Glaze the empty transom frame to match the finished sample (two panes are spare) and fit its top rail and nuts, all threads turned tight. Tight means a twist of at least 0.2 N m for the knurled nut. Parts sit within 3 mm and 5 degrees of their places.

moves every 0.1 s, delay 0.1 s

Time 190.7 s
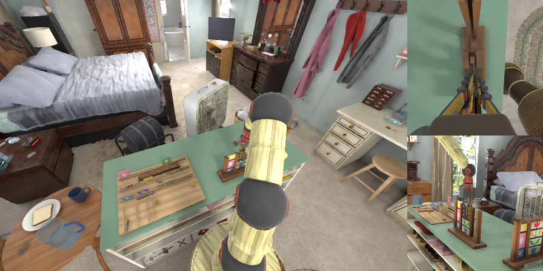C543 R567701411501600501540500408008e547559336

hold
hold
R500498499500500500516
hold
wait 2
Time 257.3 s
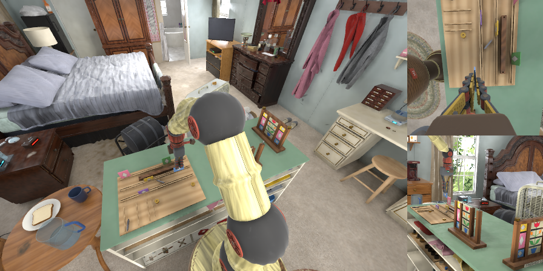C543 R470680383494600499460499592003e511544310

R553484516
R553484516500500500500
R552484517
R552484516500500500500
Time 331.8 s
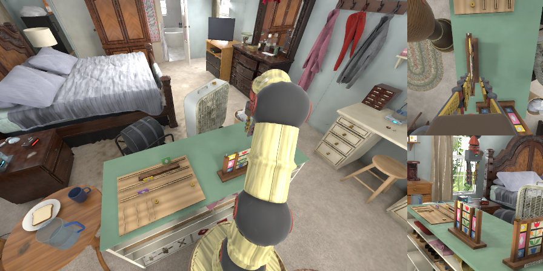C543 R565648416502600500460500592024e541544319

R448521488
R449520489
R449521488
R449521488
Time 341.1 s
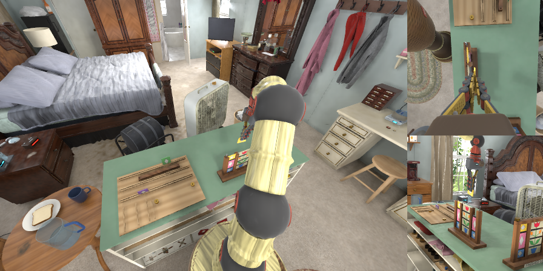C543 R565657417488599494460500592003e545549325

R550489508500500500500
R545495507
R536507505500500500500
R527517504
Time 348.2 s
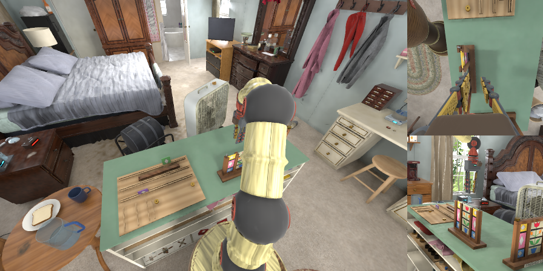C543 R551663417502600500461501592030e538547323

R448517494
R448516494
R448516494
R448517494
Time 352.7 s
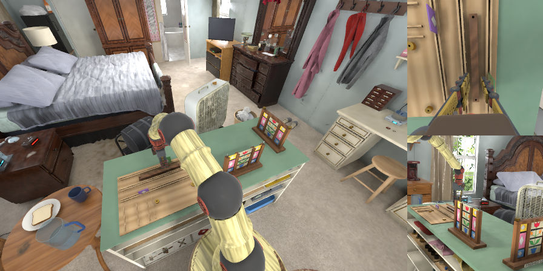C543 R436715408500600501459499591030e483577340

R501509500
R501507500
R501508499
R501508499
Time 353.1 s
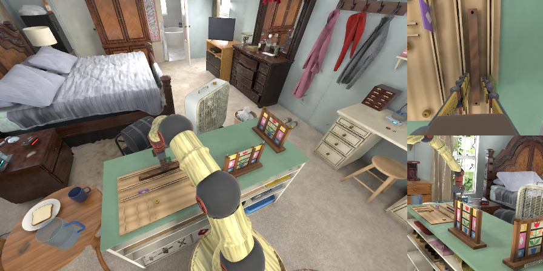C543 R436719408501600501460500592030e481580341

R501508500
R501508500
R501508500
R501507500
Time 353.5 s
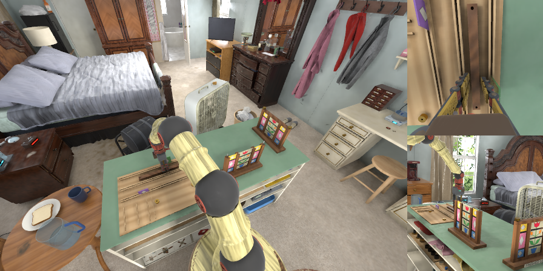C543 R436724408501600501460500592030e481583343

R501507499
R501508499
R501508499
hold
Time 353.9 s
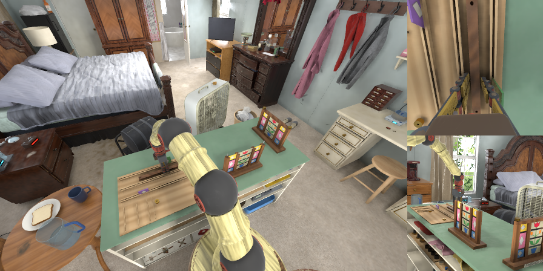C543 R436728408501600501460500592030e480586344

hold
R501498500500500501470
hold
hold
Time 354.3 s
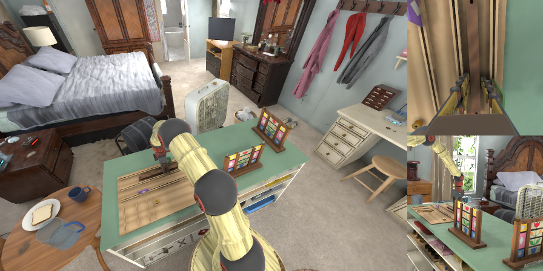C543 R436729408500600501460499592030e480586344

hold
hold
R501498499
hold
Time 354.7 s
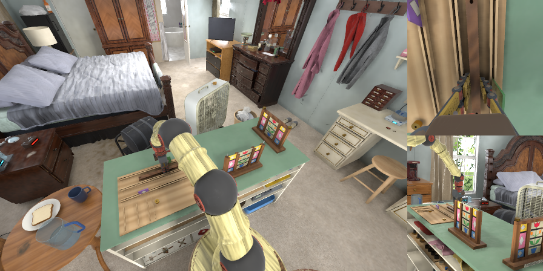C543 R436729408500600501460499592024e480586344

hold
hold
hold
R501493499
R501486499
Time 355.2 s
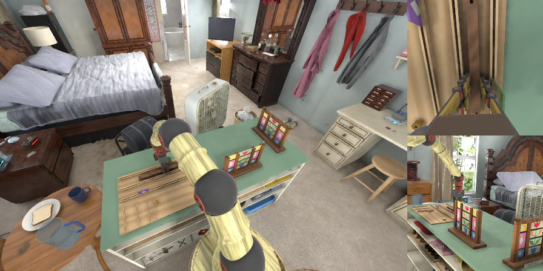C543 R436729408500600501460499592023e480586344

R501475499
R502466499
R506458500
R513455500
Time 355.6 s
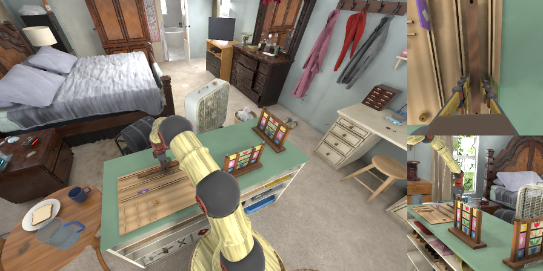C543 R436720408500600501460499592023e482580341

R523458501
R533463501
R543470502
R550475502
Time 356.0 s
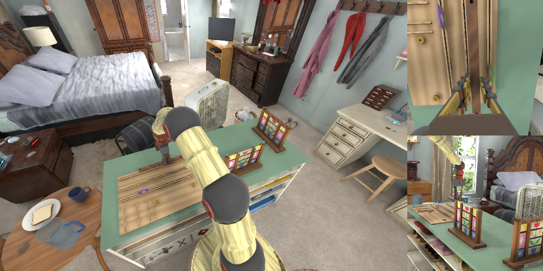C543 R444703409500600501460499592023e490569336

R554478502
R555479502
R555479502
R555479502
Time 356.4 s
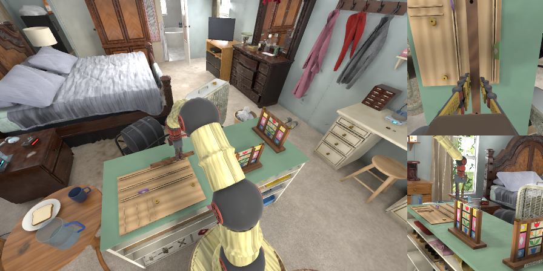C543 R466693410499600501460499592023e502560332

R555478502
R556479502
R555479502
R555479502
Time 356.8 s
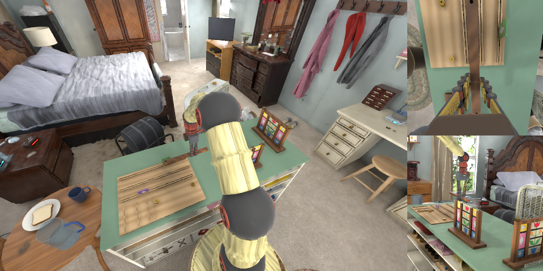C543 R489685411499600501460499592023e513553328

R555478502
R555478502
R554478502
R554479502
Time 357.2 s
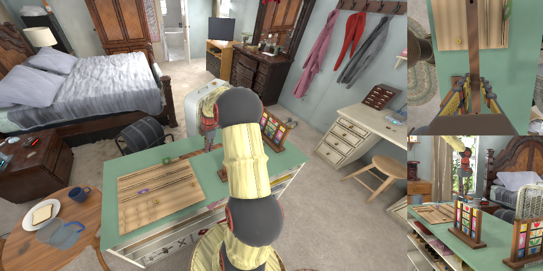C543 R512676412499600501460499592023e523549324

R555480502
R555480502
R555482502
R556484502
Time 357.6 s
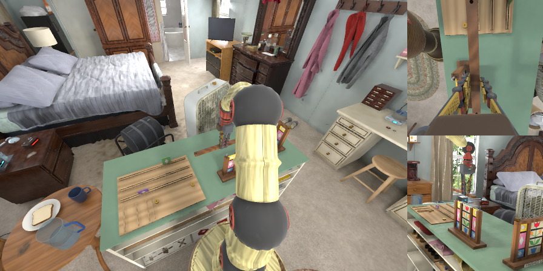C543 R535668413499600500460499592023e532546321

R557486502
R556488502500501499500
R553494502
R548500501
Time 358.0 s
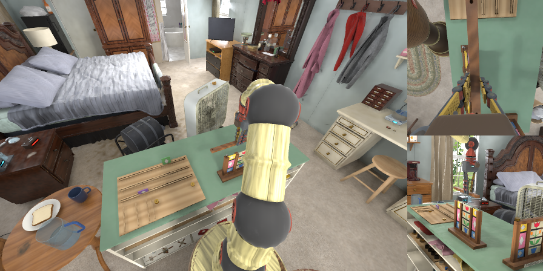C543 R558663414500600500460500592023e540546321

R539503501
R528506500
R516506500
R507506499
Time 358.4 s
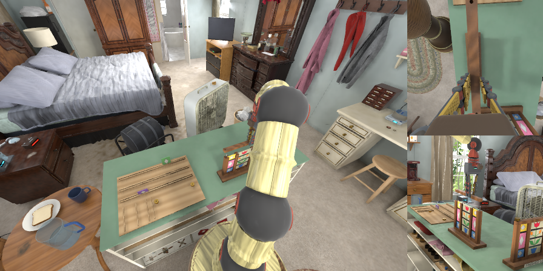C543 R575665415500600500461500592023e546549324

R502503498
R501500498
hold
hold
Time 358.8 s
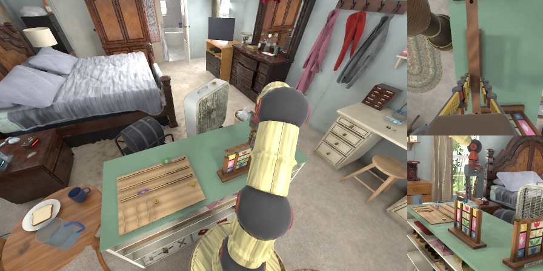C543 R577667415501600500461500592023e547550325

hold
hold
R498498498
hold
hold
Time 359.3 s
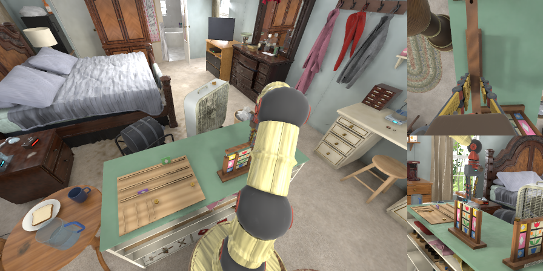C543 R577667415501600500461500592023e547550325

hold
R500498498
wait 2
R500501498
R501504498500499500500
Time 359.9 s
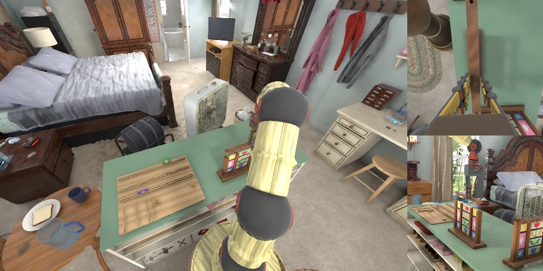C543 R577667415501600500461500592023e547550325

R501505498
R500503499
R500502498
R500501498
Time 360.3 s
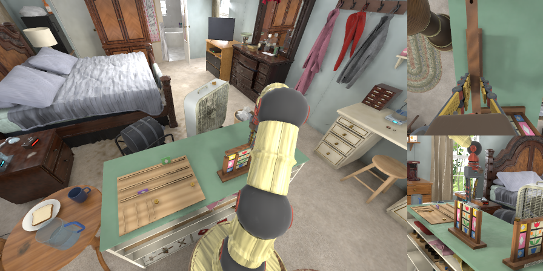C543 R577669415501600500460500592023e548551326

R500502498
R500502499
hold
hold
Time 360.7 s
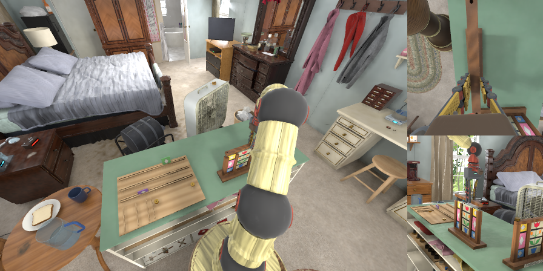C543 R577671415500600500460500592023e548551327

R500498498
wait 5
R500504498
R500511499
R500514499
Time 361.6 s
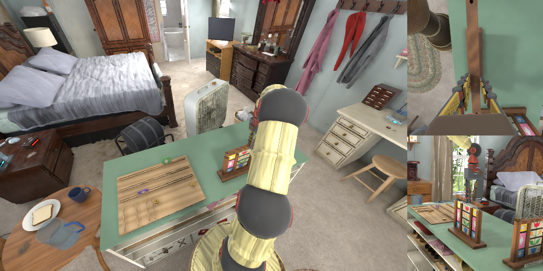C543 R577673415500600500460500592023e548551327

R500512499
R500506499
R500501498
hold
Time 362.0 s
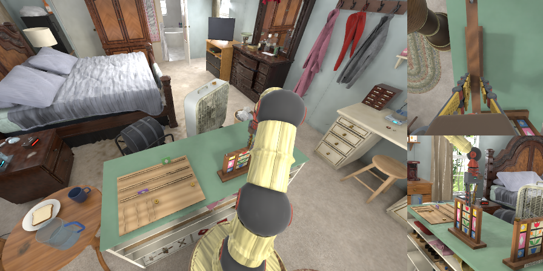C543 R577677415500600500460500592023e549553329

hold
R500499498500501500517
hold
R500499498500500500500
hold
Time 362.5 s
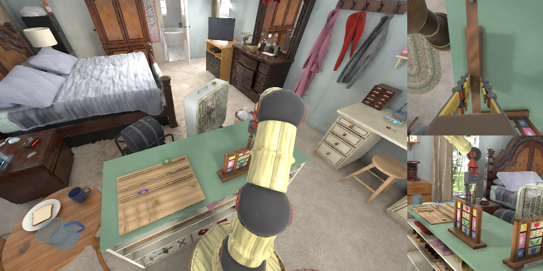C543 R577677415500600500460500592023e549553329

hold
hold
hold
hold
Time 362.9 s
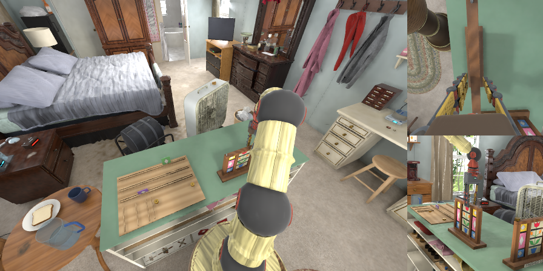C543 R577678415500600500460500592040e549553329

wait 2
R500492499500500500503
R499485499
R498475498
R496469496500499500500
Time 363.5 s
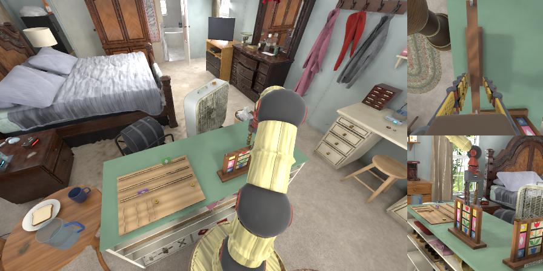C543 R577674415500600500460501592041e548553328

R488467493500498500500
R479471490500497500500
R467481486500495500500
R458492483500493500500
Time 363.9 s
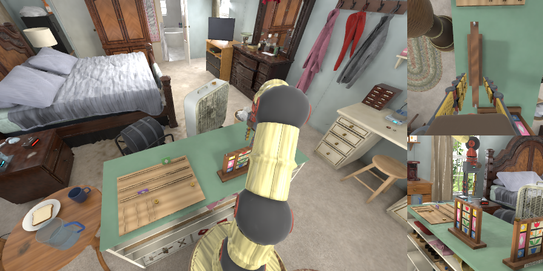C543 R570662412501600500457500590043e544547322

R450500480500492500500
R448504479500491501500
R447505478500491501500
R448506478500491501500
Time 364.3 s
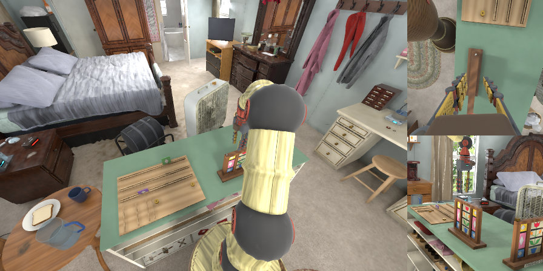C543 R550662405501600501446500584043e537543314

R449510478500492501500
R451515479500492501500
R455522482500492501500
R459529483499493501500
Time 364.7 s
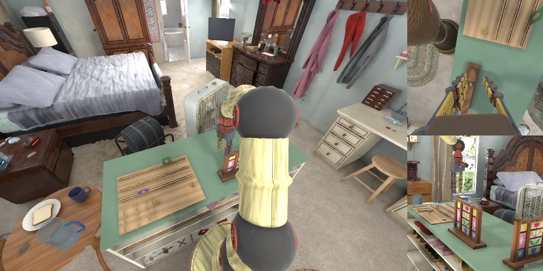C543 R528668397501600501436500577043e530541308

R462537484499494501500
R465541485500494501500
R466543485501494501500
R466543486501495501500
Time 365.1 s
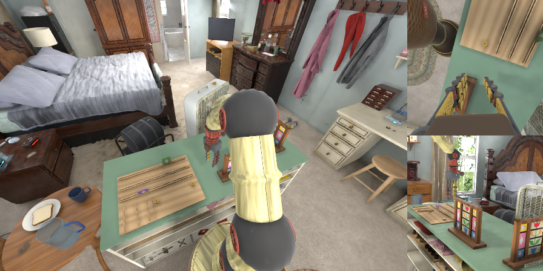C543 R513684391501600500429501571043e524544312

R466544486500495501500
R467544486500495501500
R467544486501494501500
R467542486501494501500
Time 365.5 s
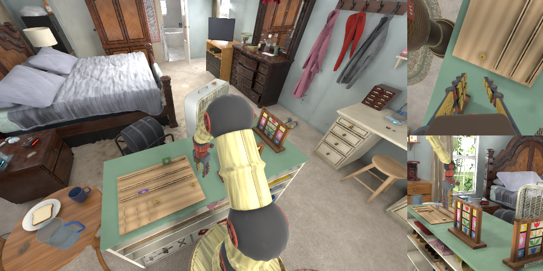C543 R498703385501600500424501565043e517551320

R471536488501495501500
R477530490500496501500
R484520493
R491513495500499501500
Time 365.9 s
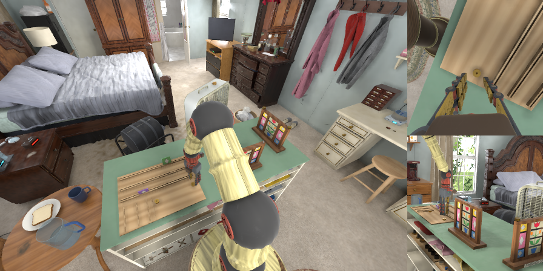C543 R487718381501600500420501559043e508560327

R496504498501499501500
hold
hold
R501499499
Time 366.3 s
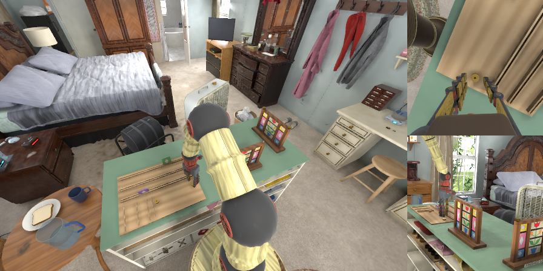C543 R485721380500600501419500559043e506562328

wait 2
R501499500
hold
R501499500
hold
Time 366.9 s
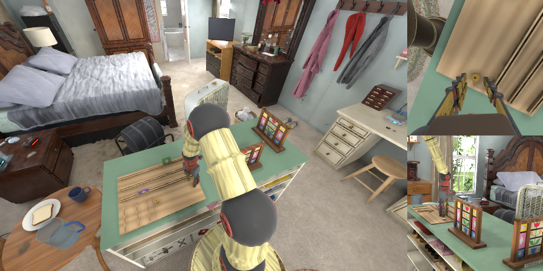C543 R485721380500600501419499559043e506562329

hold
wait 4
R500506499
R501514499
R501518499499501500500
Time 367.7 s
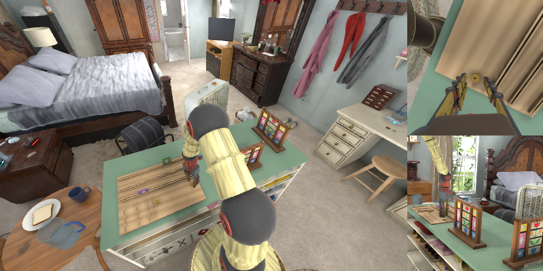C543 R485723380500600501419500559043e506563330

R501515500
R501509499500500500500
hold
hold
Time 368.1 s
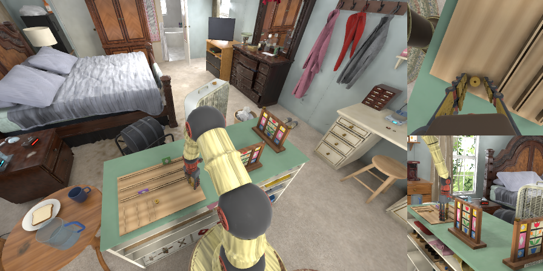C543 R485729380500600500419500559043e505567333

R500498499501500500460
R500498499500500500460
R500498500500500500460
hold
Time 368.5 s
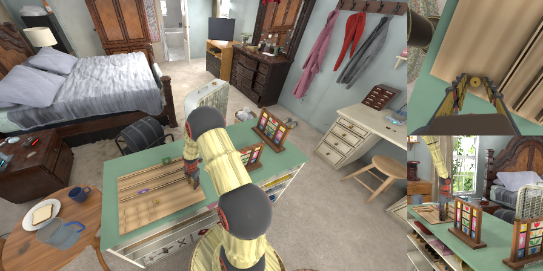C543 R485729380500600500419500559042e504567333

R501499499500500500460
hold
hold
hold
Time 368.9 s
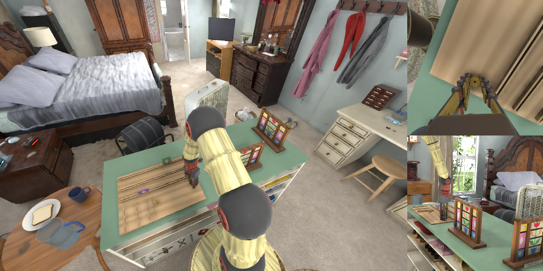C543 R485729380500600500419500559025e504567333

hold
hold
R500494499
R501487499e502496493
R504477501
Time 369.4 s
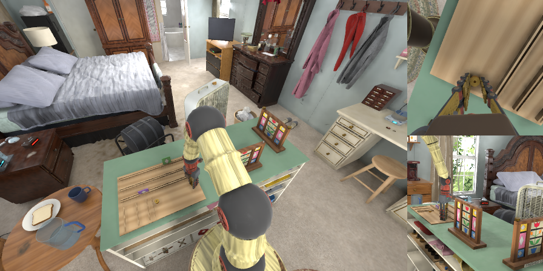C543 R485728380500600500419500559024e505567333

R510470502
R515461505
R521456508500501500500
R527452510
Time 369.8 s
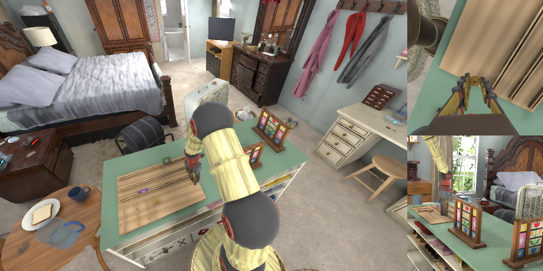C543 R489716382500600501419500559024e510559326

R531453511
R533453512499501499500
R534453513
R534453513
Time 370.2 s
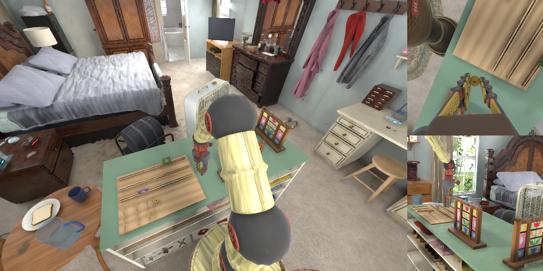C543 R501696387500600501420499560024e518549317

R533453512
R534454512500501499500
R535455512
R537460514
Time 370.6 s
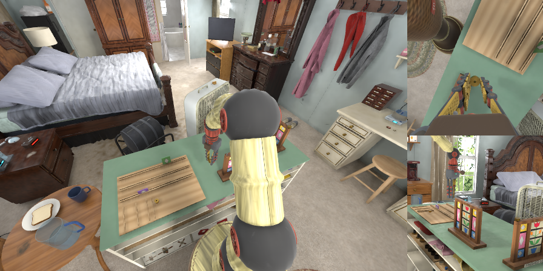C543 R515677392500600501421500561024e525543309

R540467516500501499500
R544477517
R548484518499502500500
R552490520
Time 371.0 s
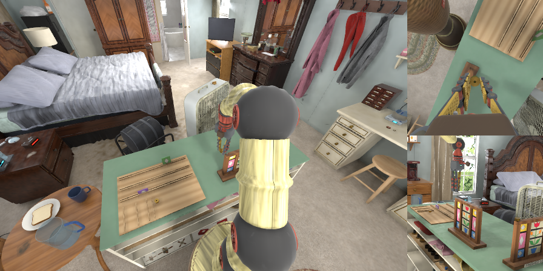C543 R532663399500600500422500562024e530540308

R554495520500501499500
R554497520501501498500
R554496520501502498500
R554496520
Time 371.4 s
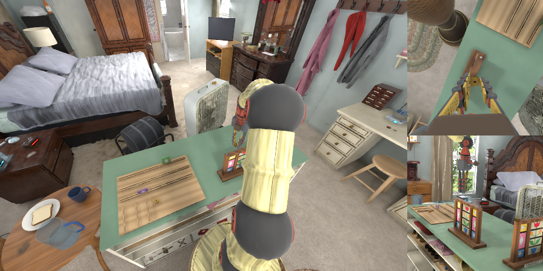C543 R554661407500600499423500564024e538543315

R554497520501501499500
R554497520501501499500
R553498520501502499500
R549502518
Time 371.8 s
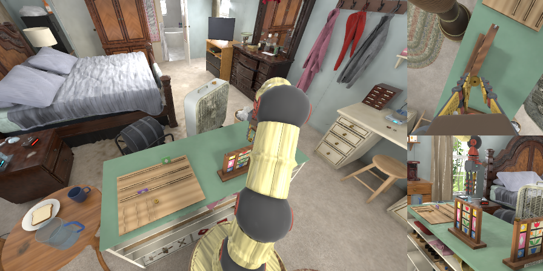C543 R577660416500600500424500565024e547548324

R543506516
R534509512500501499500
R525509509
R514509504
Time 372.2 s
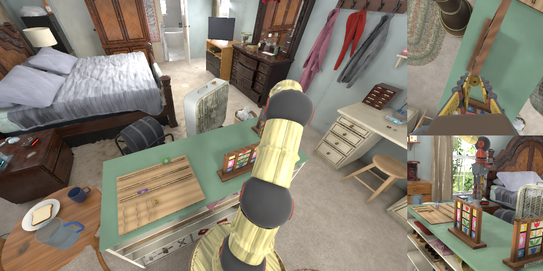C543 R595663423500600499426501567024e556556332

R506508500
R502504499
hold
hold
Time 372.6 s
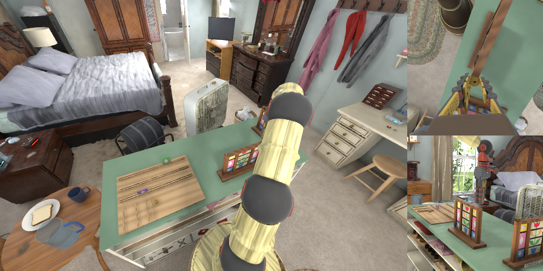C543 R599666424501600499426501567024e558558335

hold
hold
R499498498
R498497497
hold
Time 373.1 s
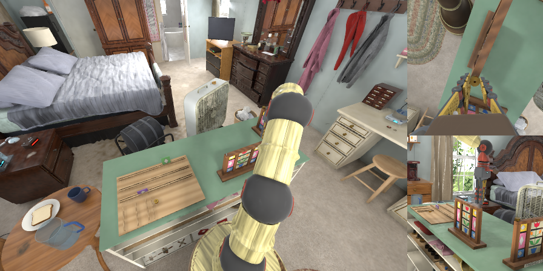C543 R599667424501600499426501567024e558558335

hold
hold
hold
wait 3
R500502499501500500500
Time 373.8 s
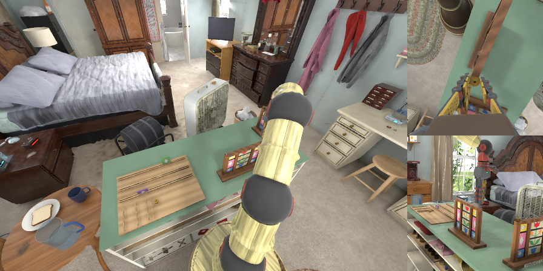C543 R599666424501600499426501567024e558558335

R501505499
R501504499
R500502499
R499501499
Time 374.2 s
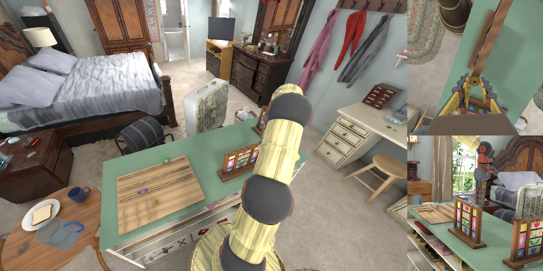C543 R599668425501600500426501567024e558559335

R499501498
R500501498
R500502498
hold
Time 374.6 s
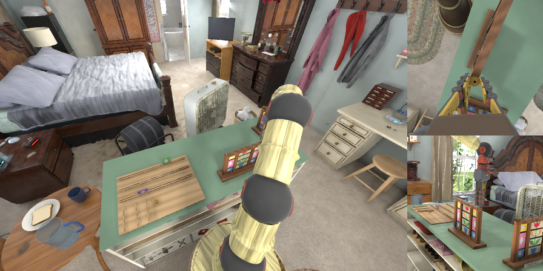C543 R599670425501600500426500567024e559559335

R500500499
hold
hold
R501500498
R501503498
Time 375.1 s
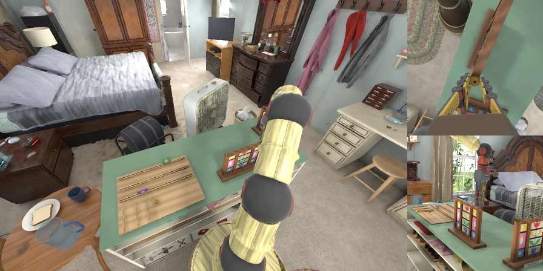C543 R599671425501600500426500567024e559559336

R501503499
R501502499500504500500
R501501499500523500500
R501501499500543500500
